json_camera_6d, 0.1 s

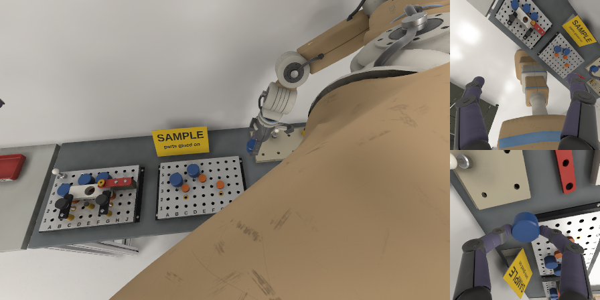R 97 -17 720, -15 46 87, -17 86 -49, 39, tips 0 -27 146, 0 28 146. L -345 -14 235, 0 50 87, 66 -65 38, 126, tips 0 75 146, 0 -74 147. Base. Head -49 60. Camera 724, 0 -50 -87
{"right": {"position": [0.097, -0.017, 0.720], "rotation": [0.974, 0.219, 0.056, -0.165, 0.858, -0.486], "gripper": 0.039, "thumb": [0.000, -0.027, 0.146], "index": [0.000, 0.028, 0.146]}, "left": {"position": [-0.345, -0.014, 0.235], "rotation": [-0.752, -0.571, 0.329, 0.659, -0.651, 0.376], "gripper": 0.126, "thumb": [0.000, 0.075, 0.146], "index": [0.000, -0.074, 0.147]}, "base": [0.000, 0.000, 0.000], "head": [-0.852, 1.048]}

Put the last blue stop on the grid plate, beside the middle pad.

{"right": {"position": [0.034, 0.006, 0.709], "rotation": [0.986, 0.129, 0.107, -0.059, 0.865, -0.499], "gripper": 0.024, "thumb": [0.000, -0.016, 0.143], "index": [0.000, 0.012, 0.142]}, "left": {"position": [-0.345, -0.014, 0.235], "rotation": [-0.752, -0.572, 0.328, 0.659, -0.652, 0.375], "gripper": 0.126, "thumb": [0.000, 0.075, 0.146], "index": [0.000, -0.074, 0.147]}, "base": [0.000, 0.000, 0.000], "head": [-0.851, 1.048]}
